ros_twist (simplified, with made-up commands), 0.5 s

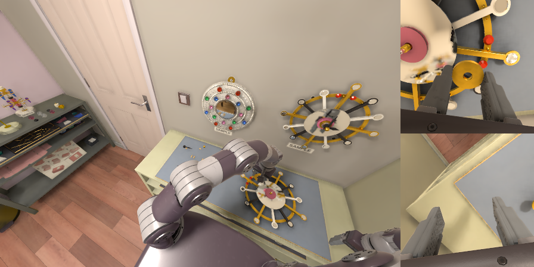R 290 -465 915, 0 0 -100, 44 90 0, 67. L 484 -119 906, 7 -2 -100, 34 94 1, 40. Base. Camera 17 31 1613, 64 29 -71, 41 -91 0

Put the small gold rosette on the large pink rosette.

right_twist: {linear: {x: 0.001, y: -0.001, z: -0.001}, angular: {x: 0.00, y: 0.00, z: 0.00}}
right_gripper: {position: 0.067}
left_twist: {linear: {x: -0.069, y: -0.160, z: 0.013}, angular: {x: 0.01, y: 0.00, z: -0.18}}
left_gripper: {position: 0.030}
cmd_vel: {linear: {x: 0.000, y: 0.000}, angular: {z: 0.000}}
